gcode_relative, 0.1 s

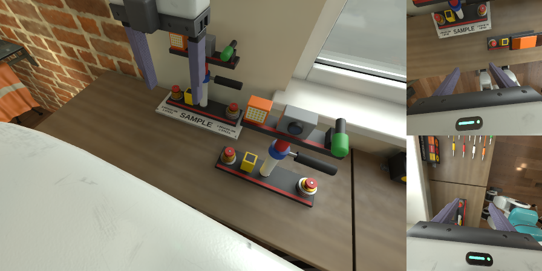R 349 -239 288, 0 0 -100, -100 -4 0, 90. L 357 217 281, 1 -1 -100, 5 -100 1, 90. Base. Head 28 54. Camera 134 35 514, 52 27 -81, 47 -88 0

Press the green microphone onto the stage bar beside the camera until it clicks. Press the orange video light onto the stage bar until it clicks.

T2 G91 G1 X-1.5 Y9.0 Z-1.9
